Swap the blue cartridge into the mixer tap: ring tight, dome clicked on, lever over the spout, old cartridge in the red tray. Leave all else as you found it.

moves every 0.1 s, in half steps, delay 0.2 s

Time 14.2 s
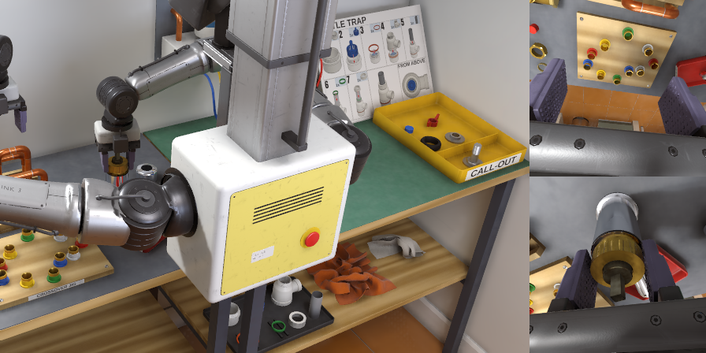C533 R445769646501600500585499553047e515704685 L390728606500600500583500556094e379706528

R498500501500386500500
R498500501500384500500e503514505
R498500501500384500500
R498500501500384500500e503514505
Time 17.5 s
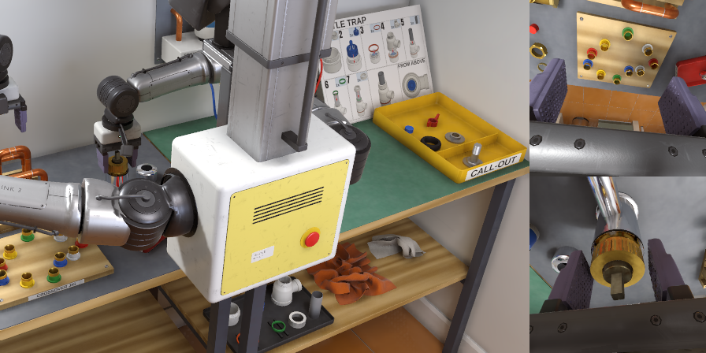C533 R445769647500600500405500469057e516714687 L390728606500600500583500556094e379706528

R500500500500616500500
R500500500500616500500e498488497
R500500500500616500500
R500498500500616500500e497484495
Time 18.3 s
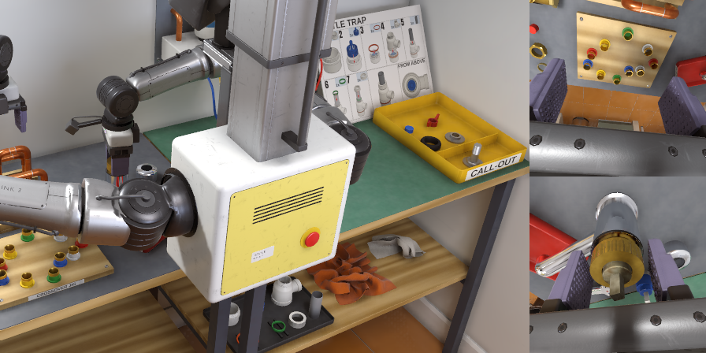C533 R445769647500600501488499599057e515708686 L390728606500600500583500556094e379706528

R500500500500616500500
R500500500500616500500e500482496
R500500500500616500500
R500500500500616500500
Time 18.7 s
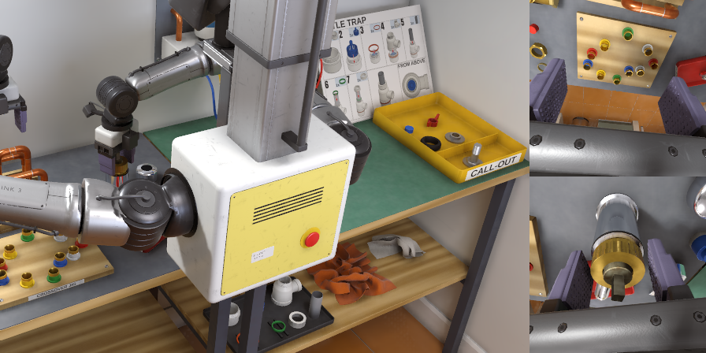C533 R445769646500600500569499572057e515704685 L390728606500600500583500556094e379706528

R500500500500616500500e500478493
R500498500501614502500
R500498500501616502500
R502500499500608500478e500478493
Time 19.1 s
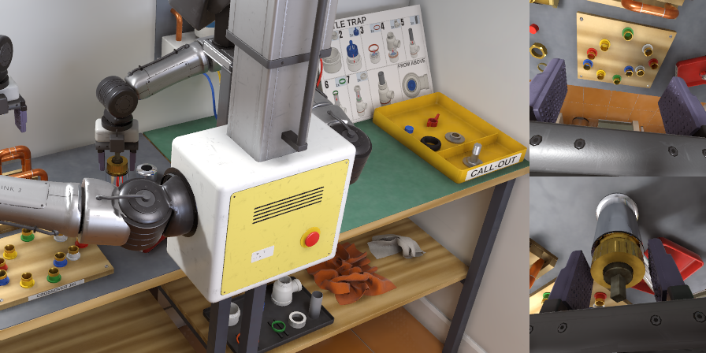C533 R445769647500600500600500492057e514700683 L390728606500600500583500556094e379706528

R500500500500566500500
R500500500
R500500500500504500500
hold
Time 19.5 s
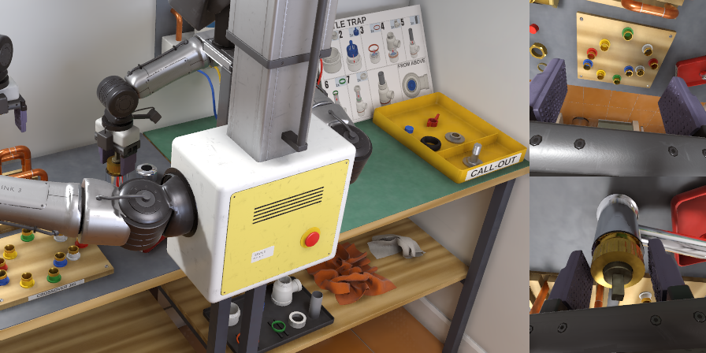C533 R445769647500600500576500435057e514697682 L390728606500600500583500556094e379706528

R500500500
hold
hold
R500500500500450500500
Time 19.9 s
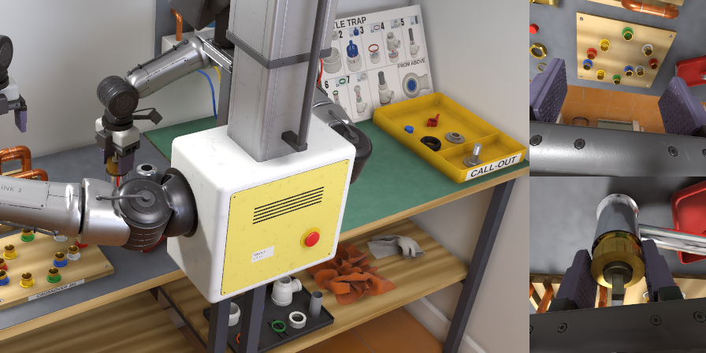C533 R445769646500600500576500435046e514697682 L390728606500600500583500556094e379706528

R500500500500400500500e504520509
R500500500500384500500
R500500500500384500500e503520508
R500500500500384500500
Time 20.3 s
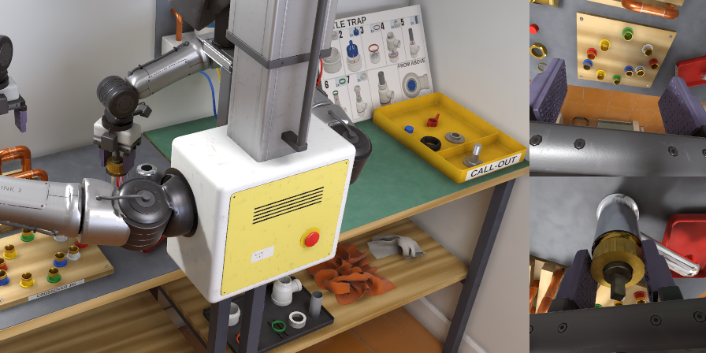C533 R445769646500600500599500488046e515700684 L390728606500600500583500556094e379706528

R500500500499384498500
R500500500499384498500e502516506
R500500500500384500500
R500500500500384500500
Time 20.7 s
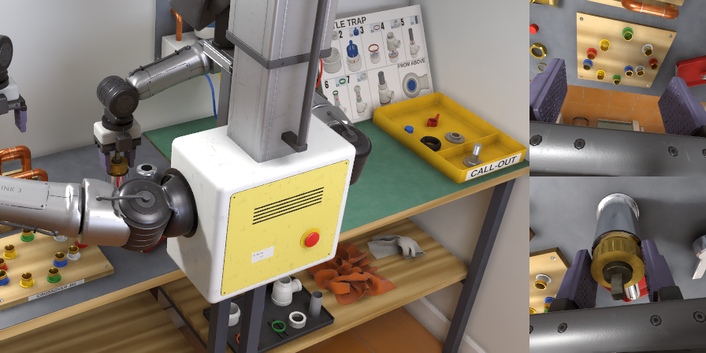C533 R445769646500600500572500569046e515705685 L390728606500600500583500556094e379706528

R500500500500384500500e503514505
R500500500500384500500
R500500500500384500500
R500500500500384500500e502510503
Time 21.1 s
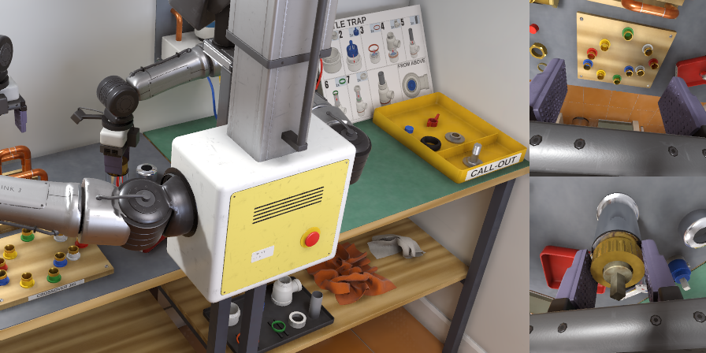C533 R445769646500600500493500600046e515708686 L390728606500600500583500556094e379706528

R500500500500384500500
R500500500500384500500
R500500500500384500500e501508502
R501500502500384500500
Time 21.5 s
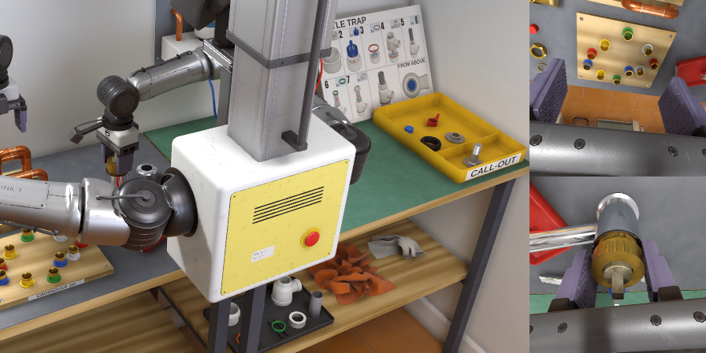C533 R445769646500600500418500557046e516711687 L390728606500600500583500556094e379706528

R500500500500384500500
R500500500500384500500e501508502
R500500500500384500500
R500500500500384500500
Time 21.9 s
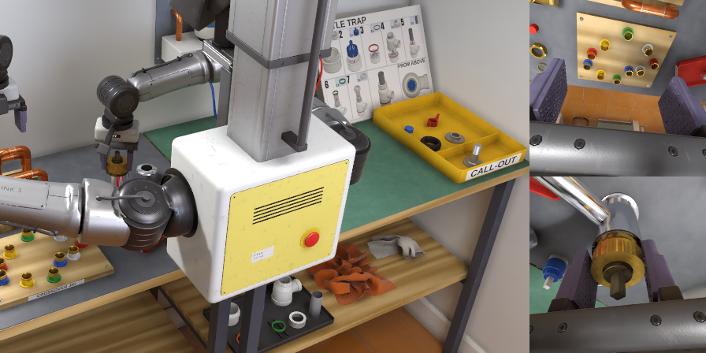C533 R445768646500600500404500473046e516713687 L390728606500600500583500556094e379706528

R500500500500384500500e501508502
R498500501500384500500
R498500501500384500500
R498500501500384500500e501508502
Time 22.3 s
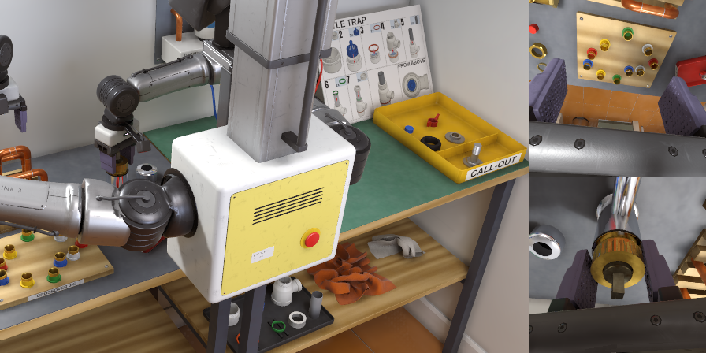C533 R445768646500600500460500408046e516715687 L390728606500600500583500556094e380706528

R500500500500392500510
R500500500500432500500
R500500500500476500500
hold
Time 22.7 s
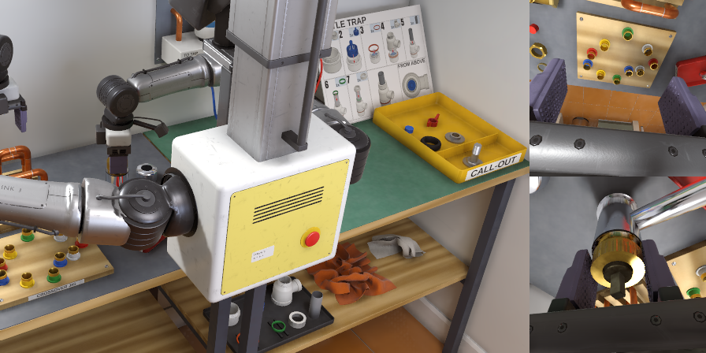C533 R445768646500600500531500405046e516717688 L390728606500600500583500556094e379706528

hold
hold
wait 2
R500500500500550500500e499490498
R500500500500598500500
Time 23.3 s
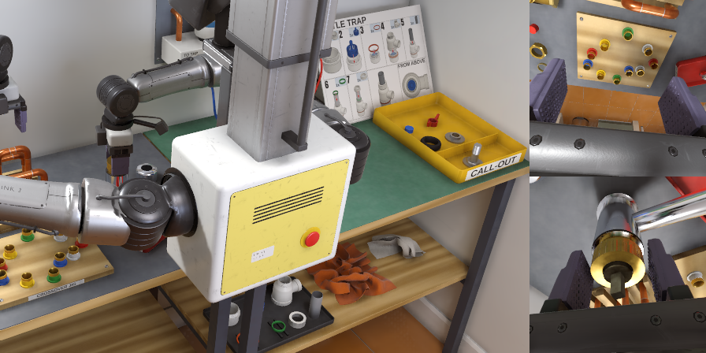C533 R445768646500600500533500405056e516717688 L390728606500600500583500556094e379706528

R498500501500614500500
R498500501500616500500e499490498
R500500500500616500500
R500500500500616500500
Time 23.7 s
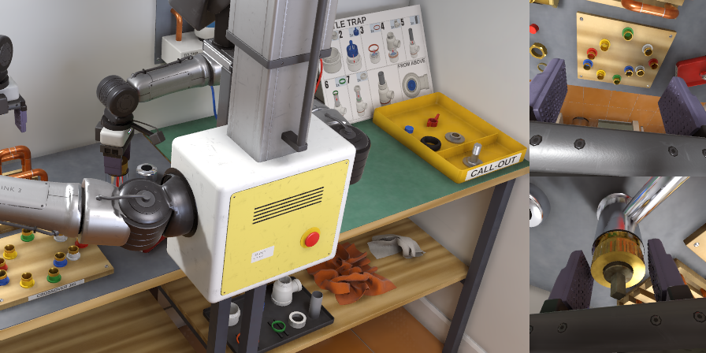C533 R445769647500600500464500407056e516715687 L390728606500600500583500556094e379706528

R502500499500616500500e499492498
R500500500500616500500
R500500500500616500500e498486497
R500500500500616500500
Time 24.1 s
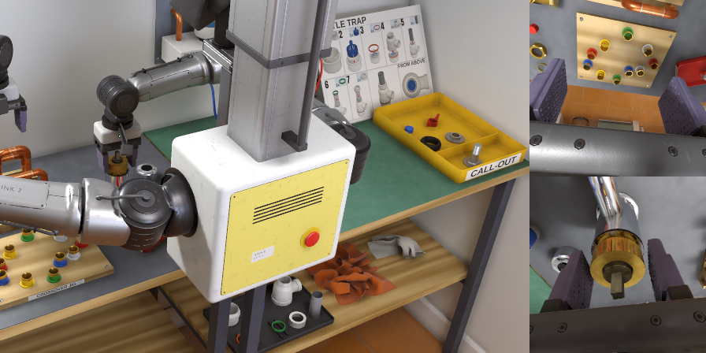C533 R445768646500600500405500468056e516713687 L390728606500600500583500556094e379706528

R500498500500616500500
R500500500500614500500e498486497
R500500500500614500500
R500500500500616500500
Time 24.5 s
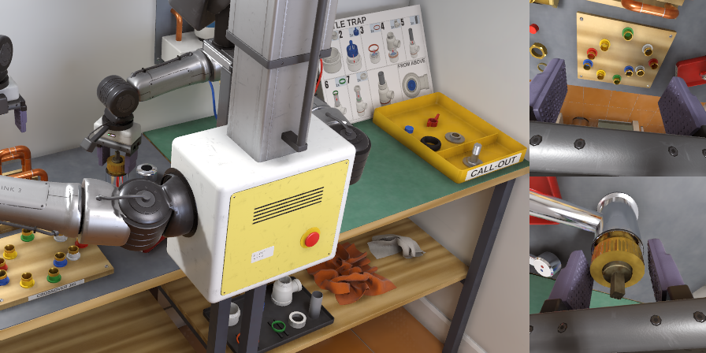C533 R445768647500600500415500553056e516711687 L390728606500600500583500556094e379706528

R500500500500616500500e497486495
R500500500500616500500
R500500500500616500500
R500500500500616500500e500482496
